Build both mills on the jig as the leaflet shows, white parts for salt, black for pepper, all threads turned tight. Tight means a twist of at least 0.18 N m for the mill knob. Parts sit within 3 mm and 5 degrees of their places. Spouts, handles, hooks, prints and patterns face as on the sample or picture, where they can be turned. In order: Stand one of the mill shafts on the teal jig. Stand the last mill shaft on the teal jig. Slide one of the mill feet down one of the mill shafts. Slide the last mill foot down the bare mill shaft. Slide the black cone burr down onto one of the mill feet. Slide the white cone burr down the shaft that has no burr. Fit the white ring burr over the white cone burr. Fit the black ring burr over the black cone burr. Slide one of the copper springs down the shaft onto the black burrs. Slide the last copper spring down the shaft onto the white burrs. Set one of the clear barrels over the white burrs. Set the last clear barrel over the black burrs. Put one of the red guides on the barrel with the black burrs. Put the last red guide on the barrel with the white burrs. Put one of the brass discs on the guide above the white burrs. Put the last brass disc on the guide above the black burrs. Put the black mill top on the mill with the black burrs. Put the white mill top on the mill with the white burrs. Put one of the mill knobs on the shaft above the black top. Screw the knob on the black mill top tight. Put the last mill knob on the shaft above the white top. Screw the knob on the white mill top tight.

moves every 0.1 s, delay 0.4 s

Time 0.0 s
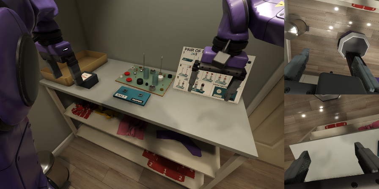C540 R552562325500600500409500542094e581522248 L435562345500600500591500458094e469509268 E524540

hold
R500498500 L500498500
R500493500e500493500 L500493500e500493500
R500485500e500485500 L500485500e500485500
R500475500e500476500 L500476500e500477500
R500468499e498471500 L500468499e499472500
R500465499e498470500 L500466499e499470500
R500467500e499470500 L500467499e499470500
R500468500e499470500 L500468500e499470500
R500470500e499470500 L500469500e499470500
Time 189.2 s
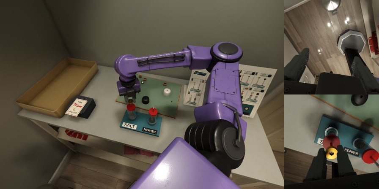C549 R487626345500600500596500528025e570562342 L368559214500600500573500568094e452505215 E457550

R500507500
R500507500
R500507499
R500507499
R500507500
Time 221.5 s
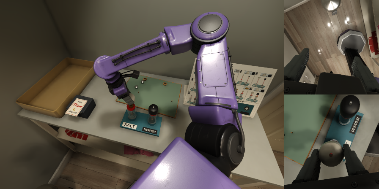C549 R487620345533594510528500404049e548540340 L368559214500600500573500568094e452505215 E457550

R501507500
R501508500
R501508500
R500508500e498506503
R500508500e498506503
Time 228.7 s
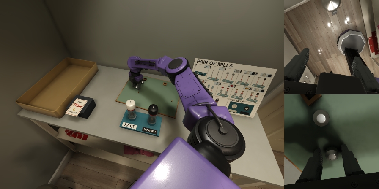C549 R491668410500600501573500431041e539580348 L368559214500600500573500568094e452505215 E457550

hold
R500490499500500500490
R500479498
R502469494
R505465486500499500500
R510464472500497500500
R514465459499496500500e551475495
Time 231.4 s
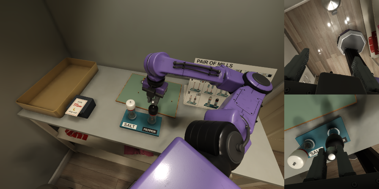C549 R515620339500600501587501452024e596580325 L368558214500600500573500568094e452505215 E457550

hold
R500500500
hold
R501501501
R501503501
R501504500
R500505500
R500505500
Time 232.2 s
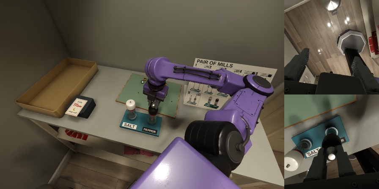C549 R515623337500600501588500452024e597581323 L368558214500600500573500568094e452505215 E457550

R500506500
R500506500
R500506500
R500506500
hold
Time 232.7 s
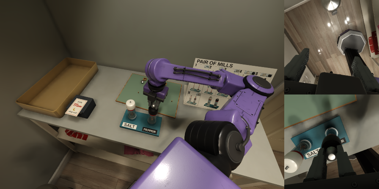C549 R516625338500600501588500452024e597582323 L368558214500600500573500568094e452505215 E457550

R500500500
hold
hold
hold
hold
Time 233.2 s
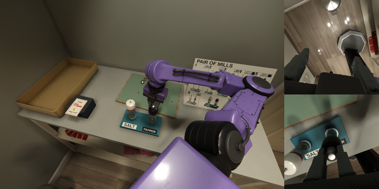C549 R516626338500600501588500452024e598582323 L368559214500600500573500568094e452505215 E457550

hold
R500500499500522500500
R500500500500543500500
R500500500500562500500
R500500500500570500500
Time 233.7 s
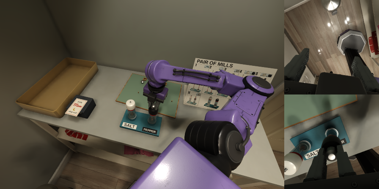C549 R516626338500600501588500452024e598582323 L368558214500600500573500568094e452505215 E457550

R500500500500573500500
R500500500500574500500
R500500500500574500500
R500500500500574500500
R500500500500574500500
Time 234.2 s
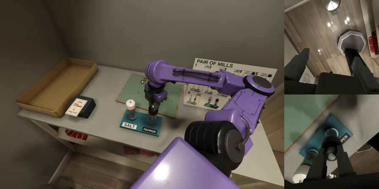C549 R516626338500600501553500416024e598581323 L368558214500600500573500568094e452505215 E457550

R500500500500574500500
R500500500500574500500
R500500500500574500500
R500500500501574500500
R500500500501574500500
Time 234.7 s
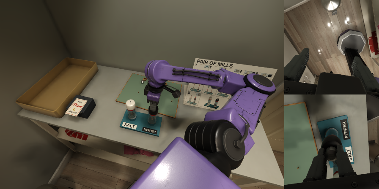C549 R516626338501600500452500412024e598580323 L368558214500600500573500568094e452505215 E457550

R500500500501574500500
R500500500501570500500
R500499500501552500500
R500499500500532500510
R500499500500514500508
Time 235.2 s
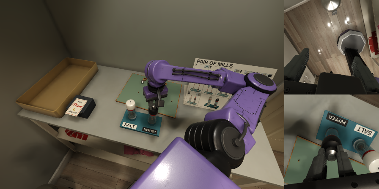C549 R516626338501600500401501490024e598579323 L368558214500600500573500568094e452505215 E457550

hold
hold
R500500499500497500500
R500500499500479500500
R500500500500457500500
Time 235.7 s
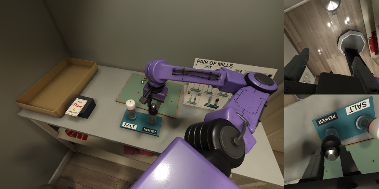C549 R516626338501600500410501543034e598578323 L368558214500600500573500568094e452505215 E457550

R500500500500439500500
R500500500500431500500
R500500500499428500500
R500500500499427500500
R500500500499426500500
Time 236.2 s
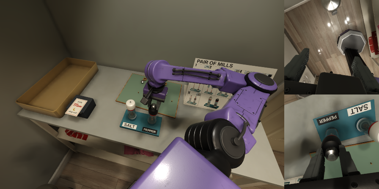C549 R516626338501600500405500530032e598579323 L368558214500600500573500568094e452505215 E457550

R500500500500426500500
R500500500500426500500
R500500500500426500500
R500500500500426500500
R500500500500426500500
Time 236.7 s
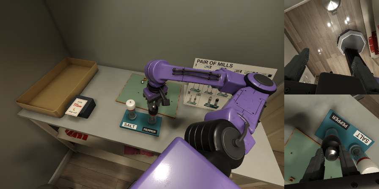C549 R516626338500600500425500434032e598579323 L368558214500600500573500568094e452505215 E457550

R500500500500426500500
R500500500500426500500
R500500499500426500500
R500500500500426500500
R500500500500426500500
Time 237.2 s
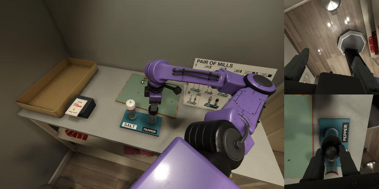C549 R516626338500600500502500400032e598580323 L368558214500600500573500568094e452505215 E457550

R500500500500426500500
R500500500500426500500
R500500500500426500500
R500499500500426500500
R500499500500426500500
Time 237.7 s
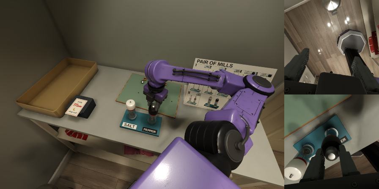C549 R516626338500600500589500454032e597581323 L368558214500600500573500568094e452505215 E457550

R500499500500426500500
R500500500500429500500
R500500500500447500500
hold
R500500500500486500500
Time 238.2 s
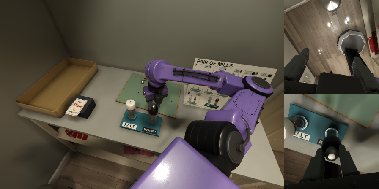C549 R516626338500600500593500538032e597582323 L368558214500600500573500568094e452505215 E457550

hold
hold
hold
R500500499500500500482
hold
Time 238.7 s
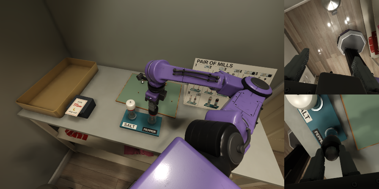C549 R516626338500600500550500587032e597583323 L368558214500600500573500568094e452505215 E457550

hold
R500500500
R500500500500504500500
R500500500500522500500
R500500500500543500500
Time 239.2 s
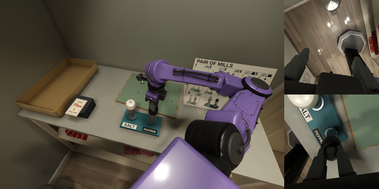C549 R516626338500600500549500587025e597583323 L368558214500600500573500568094e452505215 E457550

R500500500500560500500
R500500500500569500500
R500500500500572500500
R500500500500574500500
R500500500500574500500
R500500500500574500500
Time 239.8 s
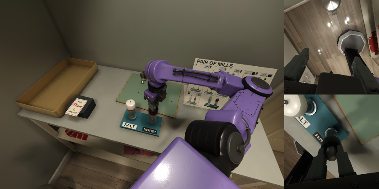C549 R516626338500600500580500559025e597582323 L368558214500600500573500568094e452505215 E457550

R500500500500574500500
R500500500500574500500
R500500500500574500500
R500500499500574500500
R500500500500574500500
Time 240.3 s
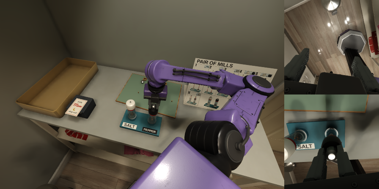C549 R516626338500600500597500478025e597581323 L368558214500600500573500568094e452505215 E457550

R500500500500574500500
R500500500500574500500
R500500500500574500500
R500500500501574500500
R500500500500574500500
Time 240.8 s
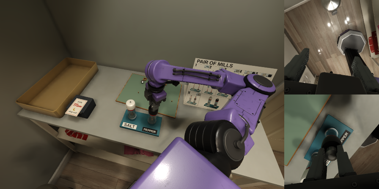C549 R516626338500600500537500407025e598580323 L368558214500600500573500568094e452505215 E457550

R500500500500575500500
R500500500500575500500
R500500500500574500500
R500500500500574499500
R500500500500574499500
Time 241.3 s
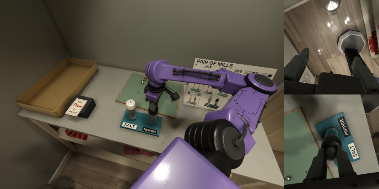C549 R516626338500600500444500417025e598579323 L368558214500600500573500568094e452505215 E457550

R500500500500571500500
R500500500501553500500
R500500500501531500510
R500500500500514500508
hold
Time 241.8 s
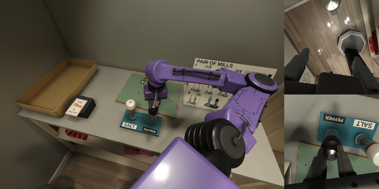C549 R516626338500600500400500509025e598578323 L368558214500600500573500568094e452505215 E457550

R500500500500501500500
R500500500500496500500
R500500499500478500500
R500500499500457500500
R500500500500440500500
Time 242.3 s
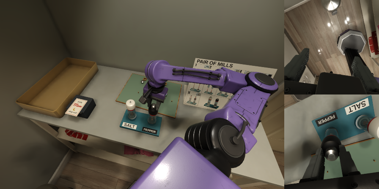C549 R516626338500600500410500545033e598578323 L368558214500600500573500568094e452505215 E457550

R500500500500431500500
R500500500500428500500
R500500500500426500500
R500500500500426500500
R500500500500426499500
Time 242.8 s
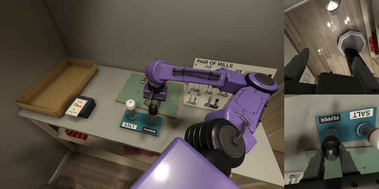C549 R515626338500600500400500504033e598578323 L368558214500600500573500568094e452505215 E457550

R500499500500426500500
R500500500500426499500
R500500500500426500500
R500500500500426500500
R500500500500426500500
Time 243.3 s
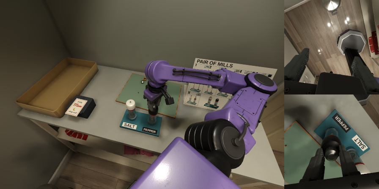C549 R515626338500600500439500421033e598579323 L368558214500600500573500568094e452505215 E457550

R500500500500426500500
R500500499500426500500
R500500500500426500500
R500500500500426500500e498507500
R500500500500426499500
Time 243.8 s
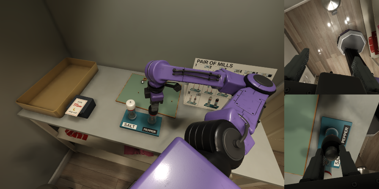C549 R515626338500600500522500402033e598580323 L368558214500600500573500568094e452505215 E457550

R500500500500426500500
R500500500500426500500
R500500500500426500500
R500499499500426500500
R500499500500426500500
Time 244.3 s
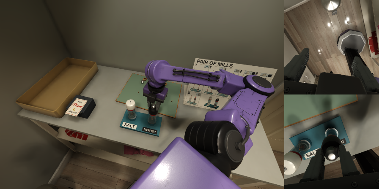C549 R515626338500600500596500472033e597582323 L368558214500600500573500568094e452505215 E457550

R500500500500429500500
R500500500500447500500
hold
hold
hold
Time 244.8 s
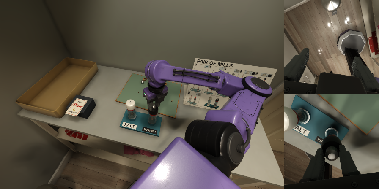C549 R516626338500600500578500563033e597583323 L368558214500600500573500568094e452505215 E457550

hold
hold
R500500500500500500481
hold
hold
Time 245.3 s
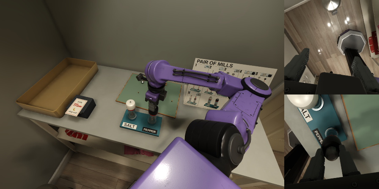C549 R516626338500600500550500587033e597584323 L368558214500600500573500568094e452505215 E457550

hold
R500500500500504500500
R500500500500522500500
R500500500500543500500
R500500500500560500500
R500500500500569500500
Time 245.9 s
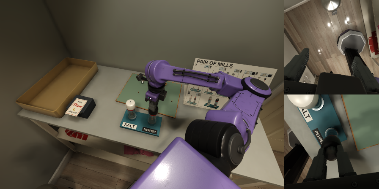C549 R516626338500600500550500587025e597584323 L368558214500600500573500568094e452505215 E457550

R500500500500572500500
R500500500500573500500
R500500500500574500500
R500500500500574500500
R500500500500574500500
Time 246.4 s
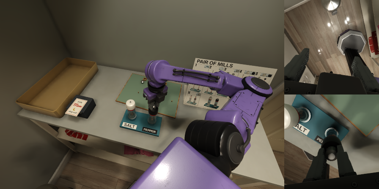C549 R516626338500600500590500543025e597583323 L368558214500600500573500568094e452505215 E457550

R500500500500574500500
R500500500500574500500
R500500500500574500500
R500500500500574500500
R500500500500574500500
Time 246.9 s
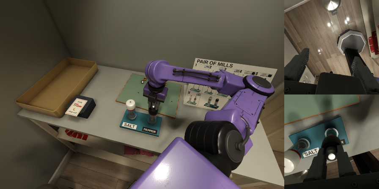C549 R516626338500600500587500450025e598581323 L368558214500600500573500568094e452505215 E457550

R500500500500574500500
R500500500500574500500
R500500500500574500500
R500500500500574500500
R500500500500574500500
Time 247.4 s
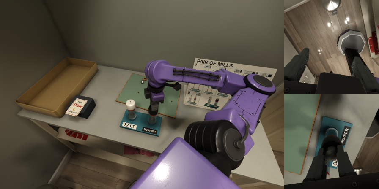C549 R516626338500600500499500400025e598580323 L368558214500600500573500568094e452505215 E457550

R500500500500574500500
R500500500500574500500
R500500500500574500500
R500500499500574500500
R500500499500571500500
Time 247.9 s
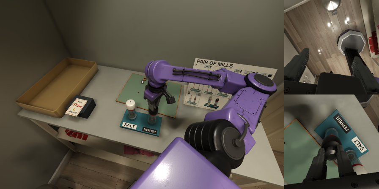C549 R516626338500600500423500437025e598579323 L368558214500600500573500568094e452505215 E457550

R500500499500553500500
R500500500500532500510
R500500500500514500508
hold
hold
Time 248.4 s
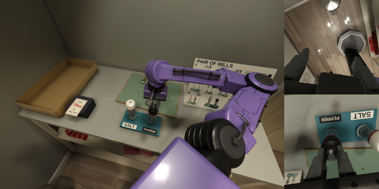C549 R516626337500600500406500533025e598578323 L368558214500600500573500568094e452505215 E457550

R500500500500496500500
R500500500500478500500
R500500500500457500500
R500500500500440500500
R500500500500431500500
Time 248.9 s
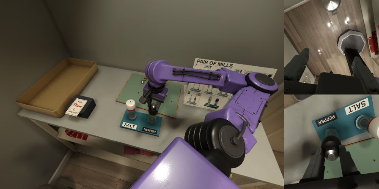C549 R516626338500600500410500544033e598578323 L368558214500600500573500568094e452505215 E457550

R500500500500428500500
R500500500500426499500
R500500500500426500500
R500499500500426500500
R500500499500426500500
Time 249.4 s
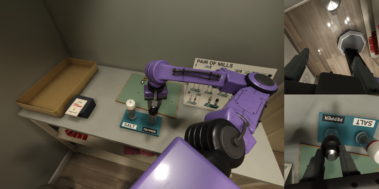C549 R516626338500600500403500476033e598579323 L368558214500600500573500568094e452505215 E457550

R500500500500426500500
R500500500500426500500
R500500500500426499500
R500499500500426500500
R500500499500426500500
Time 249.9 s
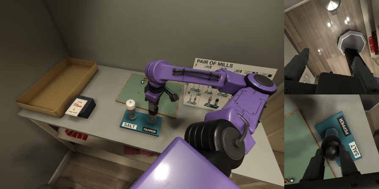C549 R516626338500600500456500410033e598580323 L368558214500600500573500568094e452505215 E457550

R500500500500426500500
R500500500500426500500
R500500500500426500500
R500500500500426500500
R500500500500426500500
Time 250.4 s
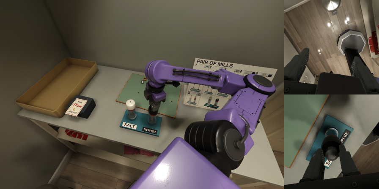C549 R516626338500600500557500418033e598581323 L368558214500600500573500568094e452505215 E457550

R500500500500426500500
R500500500500426500500
R500500500500426500500e499505500
R500500500500426500500
R500500500500430500500
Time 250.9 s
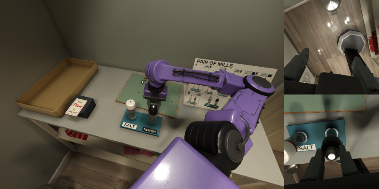C549 R516626338500600500600500491033e598581323 L368558214500600500573500568094e452505215 E457550

R500500500500447500500
hold
hold
hold
hold
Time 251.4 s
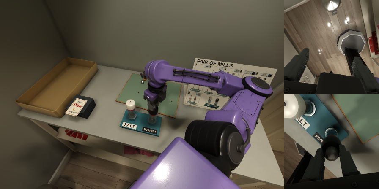C549 R516626338500600500560500580033e597583323 L368558214500600500573500568094e452505215 E457550

hold
R500499499500500500481
hold
hold
R500500500
R500500500500504500500
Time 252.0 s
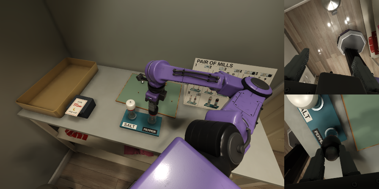C549 R516626338500600500550500587033e597583323 L368558214500600500573500568094e452505215 E457550

R500500500500521500500
R500500500500542500500
R500500500500560500500
R500500500500569500500
R500500500500573500500
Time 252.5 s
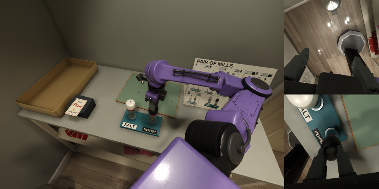C549 R516626338500600500551500586025e597583323 L368558214500600500573500568094e452505215 E457550

R500500500500574500500
R500500500500574500500
R500500500500574500500
R500500500500574500500
R500500500500574500500
